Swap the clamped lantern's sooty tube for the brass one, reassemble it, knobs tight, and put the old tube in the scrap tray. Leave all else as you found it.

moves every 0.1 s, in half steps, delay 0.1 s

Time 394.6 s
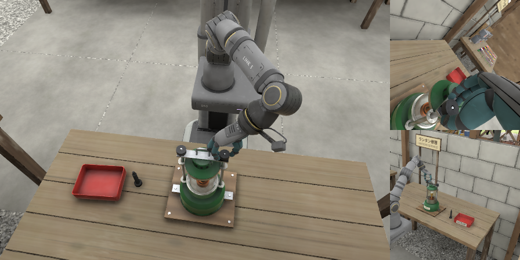C553 R516647333500600500403500476027t511519604i518559606m503558605e516604416

R500500502500366500500t502498500m501504500
R500500502500366500500i500501500
R500500502500366498500
R500500502500366498500e458486557
R498498500500366498500
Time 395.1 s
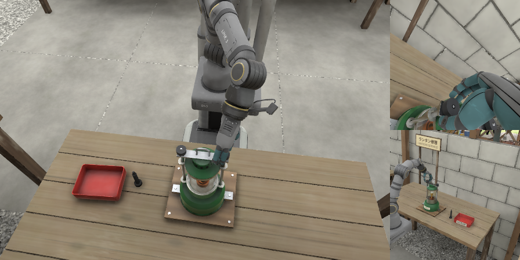C553 R517648334500600502466502406033t513517604i518562605m504562605e509594435

R496496499498366498500
R495494497497366496500
R496492499497366496500e368590446
R496494499499364496500
R494498499499364496500
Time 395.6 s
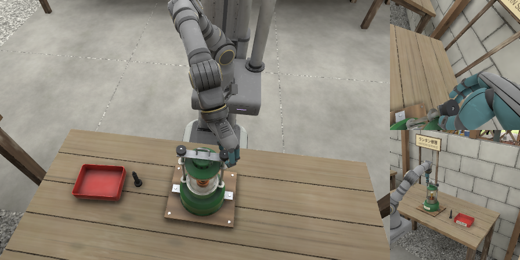C553 R517647334498600500560501420033t513517604i518562605m504562605e486607429

R494502499499366496500t500503500i499497500m500497500
R496504501500374498500t500504500i499495500m500491500
R498502500500386500500t500504500m500496500
R500502500502412500500t500504500i500495500m499496500
R500502502502438500500i500495500m499497500
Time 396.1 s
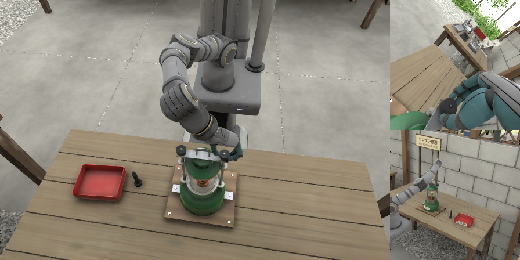C553 R516647333500600499600500495024t513521604i517558605m504556605e492625406

R501502504t500503500i501500500
R501502504500486502500t500505499i500496499m500499500
Rt501514496i500490497m501498499
Rt502522493i499485495m501495498
Rt503522492i499485495m501494497
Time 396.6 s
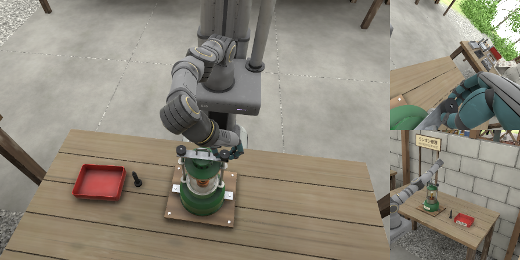C553 R516647333500600500600500509020t512522604i518556605m503554605e500628400

Rt503523492i499484495m500493497
R500498500500516500500
R500498500500536500500
R498498500500564500500t504523492
R500498500500594500500e409444602
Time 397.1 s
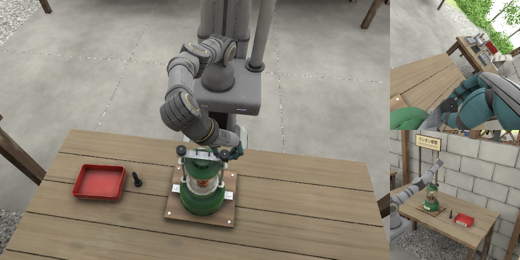C553 R516647333499600500600501492019t512523604i518555605m503553604e491624406

R500498500500618500500
R502498502500630498500
R502498502498634498500
R502500500498634498500
R502500500498634498500
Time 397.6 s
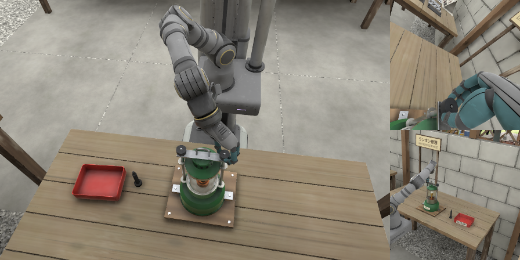C553 R516647333499600501563501422019t511523604i518555605m503553604e484610426

R502502500500634500500
R502500500500634500500e625444525
R500498498498634500500
R500498498498634500500
R500498498498636502500t507523492m501494499
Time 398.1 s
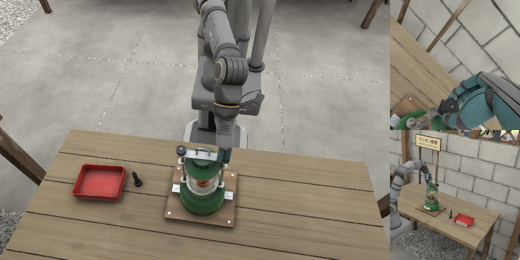C553 R516647333501600501461502408019t511523604i518555605m503553604e509594435

R500498498498636502500
R499498496499636504500
R499498496499634504500e530566386
R499500496501626504500
R500500498501610504500
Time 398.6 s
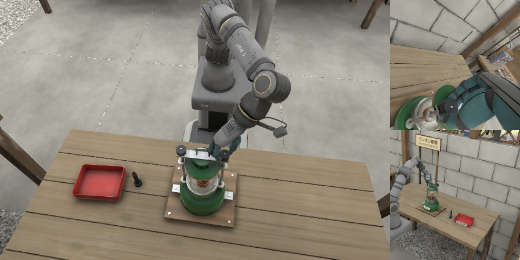C553 R516647333501600500402501480019t511522604i518554605m503553605e516604415

R502500498500584502500
R502500498500556502500t504514497i499492498m500497499
R500500498500530502500t501501500i500499500m500499500
R500500498502504502500t500499500i500501500m500501500
R500500498502472500500t501498500i500501500m500501500
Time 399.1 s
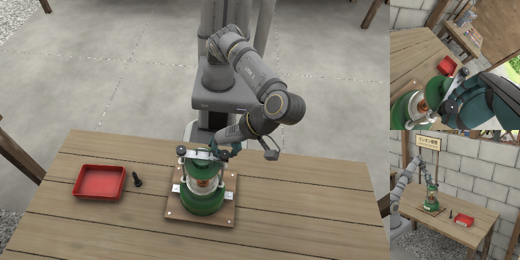C553 R516647333500600499402500520022t510521604i518556606m503554605e521614405

R502500498502436500500t501498500i500502500m500502500
R502498500500402500500t501498500i500502500m500502500e455424586
R502498502500380500500t502496500i500505500m501506500
R501498504500370500500t502497500m501508499
R503500504500366500500m500505500
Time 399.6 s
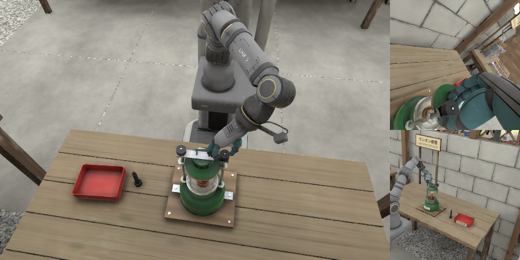C553 R516647333500600500411500455031t512517604i518560606m504560605e513600422

R503500504500364500500t501500500m500501500
R502500502500364500500
R500500500500364500500e455490550
R500500498500366500500
R497496496498366498500e383540492
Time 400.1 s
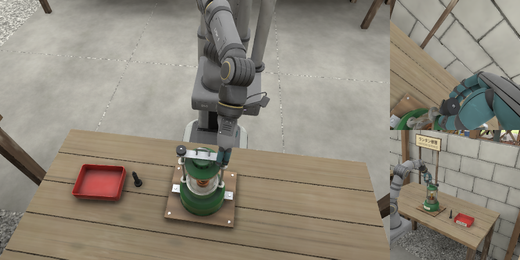C553 R517648334499600502489502401032t513517604i518562606m503562605e506595436

R498494498497364496500
R496492499497364496500
R494494499499364496500
R496498499499364496500
R496502501502368498500t500505500i500494500m500495500
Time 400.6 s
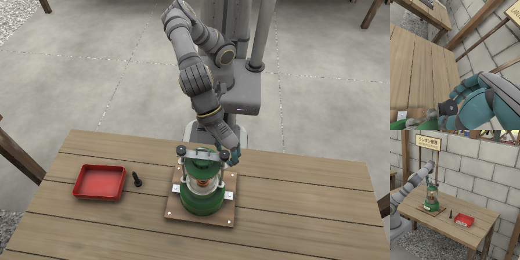C553 R517646333499600500577501436032t513517604i518562606m503562605e484612424

R498502500500374498500
R498504500502390500500t500505500i500494500m500495500
R500504500502416500500t500504500i500495500m500495500
R500504502502444500500t500504500i500498500m500496500
R501502504t500506499i500493498m500498499
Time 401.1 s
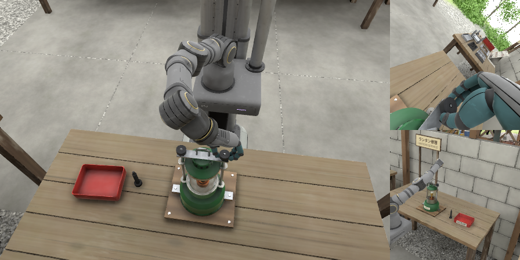C553 R516647333500600500600500505022t513521605i518557606m503555606e498627402

Rt501516495i500487496m500496498
Rt503524491i499482494m500494497
hold
Rt504524492i499482494m500493498
R500498500500502502500
R500498500500520502500
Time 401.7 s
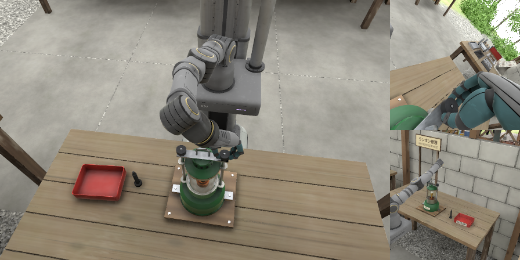C553 R516647333500600500600500510019t511523604i518555606m503553605e501628400

R498498500500544500500
R498498502500576500500e393450592
R500498502498604500500
R500498502498624500500
R500498502498632498500
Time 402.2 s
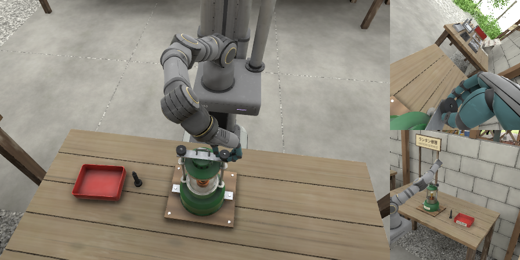C553 R516647333499600500594501465018t511523604i519555606m503552605e484617418

R502500502500636498500t506523492i498483494m501495498
R502500500500636498500t506522492i498484494m501496498
R502502500498636498500t507521493i499485495
R502502500498636500500e631426546
R500500500498636500500t507524491i499483494m501495498
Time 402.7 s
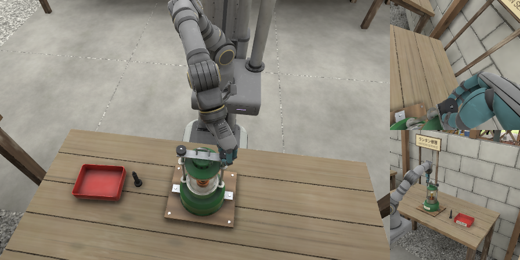C553 R516647333499600501523501403018t510523604i518555606m503553605e500597436

R500498500498636500500
R500498498496636501500t508524491m500494498
R500498498496638503500i499482493
R501498496496638503500
R501498496496638503500e525556393
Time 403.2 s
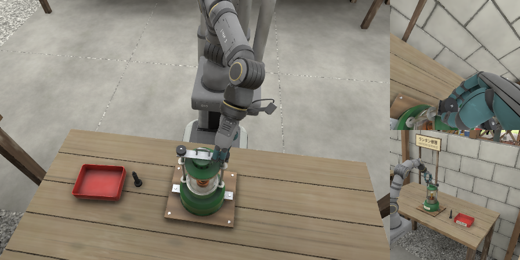C553 R516647333501600502432502427018t513523604i517555606m503552605e513597428

R499498496498632502500
R500498498498624502500
R500500498499602504500
R500500498499576504500t505523492i501484494m501496498
R500498498500548502500t502510497i500492498m500498499
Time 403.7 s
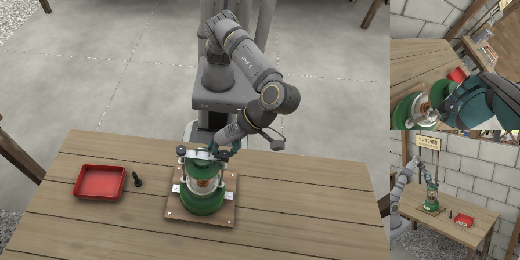C553 R516647333500600500400500506018t512523604i516555606m503552605e520611408

R499498496500526500500t500499500i499500500m499500500
R499498496500494500500t501498500i499501500m500501500
R500498498498462500500t501498500i499501500m500501500
R500498498498426500500t501498500i500502500m501502500
R500498500500396500500t501496500i500503500m500503500e452418593
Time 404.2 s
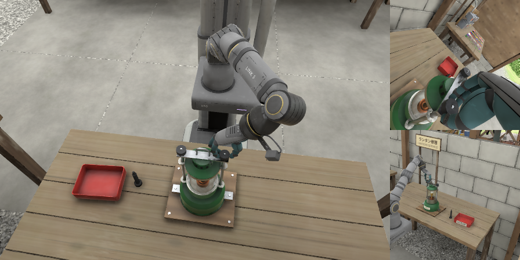C553 R516647333500600500400500508024t512520604i516558606m502555605e519609410

R500498500500376500500t501496500i501505499m501506499
R500500502500368500500i501503499m501507499
R501500504500366498500t500499500m501504500
R501500504500366498500i501500500
R500498502500366498500e471478571
